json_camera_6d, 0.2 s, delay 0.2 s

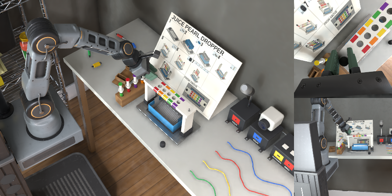R 23 -101 1717, 64 45 62, 5 78 -62, 23. Base. Camera 1471, 0 -62 -78
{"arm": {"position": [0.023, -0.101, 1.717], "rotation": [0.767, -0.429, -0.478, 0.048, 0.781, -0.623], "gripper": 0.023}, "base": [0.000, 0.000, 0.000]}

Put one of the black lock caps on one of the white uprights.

{"arm": {"position": [0.022, -0.100, 1.719], "rotation": [0.767, -0.429, -0.478, 0.048, 0.780, -0.624], "gripper": 0.038}, "base": [0.000, 0.000, 0.000]}
